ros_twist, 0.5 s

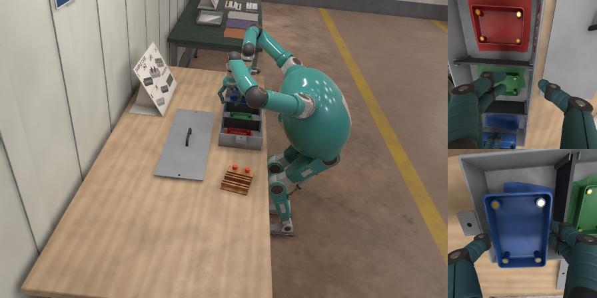R 370 -105 120, 0 0 -100, 2 100 0, 79, tips 0 -52 145, 12 44 146, -12 44 146. L 438 159 165, 0 0 -100, 100 2 0, 50, tips 0 34 146, 12 -33 146, -12 -34 147. Base. Camera 417 1869 1087, 1 -81 -58, -99 -8 8

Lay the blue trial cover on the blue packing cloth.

right_twist: {linear: {x: 0.000, y: 0.007, z: -0.062}, angular: {x: 0.00, y: 0.00, z: 0.02}}
right_gripper: {position: 0.064}
right_thumb: {thumb_x: 0.000, thumb_y: 0.000, thumb_z: 0.000}
right_index: {index_x: 0.000, index_y: 0.000, index_z: 0.000}
right_middle: {middle_x: 0.000, middle_y: 0.000, middle_z: 0.000}
left_twist: {linear: {x: 0.129, y: 0.130, z: -0.008}, angular: {x: 0.00, y: 0.00, z: 0.00}}
left_gripper: {position: 0.050}
left_thumb: {thumb_x: 0.000, thumb_y: 0.000, thumb_z: 0.000}
left_index: {index_x: 0.000, index_y: 0.000, index_z: 0.000}
left_middle: {middle_x: 0.000, middle_y: 0.000, middle_z: 0.000}
cmd_vel: {linear: {x: 0.000, y: 0.000}, angular: {z: 0.000}}
